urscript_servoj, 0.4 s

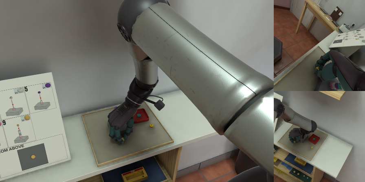R joints 0 77 -26 72 -111 -70 30, 553 -34 30, 0 0 -100, -6 100 0, 5, tips 15 34 125, 24 55 126, 6 54 125, -10 40 59, -21 40 53. Torso joints 809. Camera 70 244 630, 67 -47 -57, -56 -83 2
servoj([0.0018, 1.3379, -0.4549, 1.2635, -1.9364, -1.2266, 0.5180])
rq_move(241)
set_thumb([0.015, 0.034, 0.125])
set_index([0.024, 0.055, 0.126])
set_middle([0.006, 0.054, 0.125])
set_ring([-0.010, 0.040, 0.059])
set_little([-0.021, 0.040, 0.053])
set_torso([0.809])

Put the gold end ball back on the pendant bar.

servoj([-0.0018, 1.2407, -0.5139, 1.1675, -2.0350, -1.3885, 0.6106])
rq_move(255)
set_thumb([0.016, 0.046, 0.121])
set_index([0.022, 0.049, 0.124])
set_middle([0.006, 0.049, 0.122])
set_ring([-0.010, 0.042, 0.056])
set_little([-0.021, 0.042, 0.051])
